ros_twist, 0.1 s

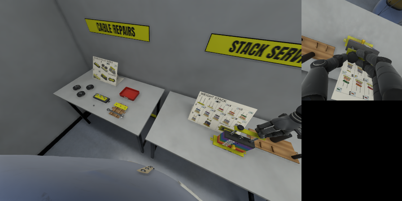R 649 -490 291, 0 0 -100, -29 96 0, 22, tips 0 -23 176, 15 21 177, -15 21 177. Base. Camera 127 23 886, 59 29 -75, 43 -90 -1

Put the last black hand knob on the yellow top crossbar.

twist: {linear: {x: -0.004, y: -0.002, z: -0.010}, angular: {x: 0.00, y: -0.01, z: -1.76}}
gripper: {position: 0.007}
thumb: {thumb_x: 0.000, thumb_y: 0.000, thumb_z: 0.000}
index: {index_x: 0.000, index_y: 0.000, index_z: 0.000}
middle: {middle_x: 0.000, middle_y: 0.000, middle_z: 0.000}
cmd_vel: {linear: {x: 0.000, y: 0.000}, angular: {z: 0.00}}
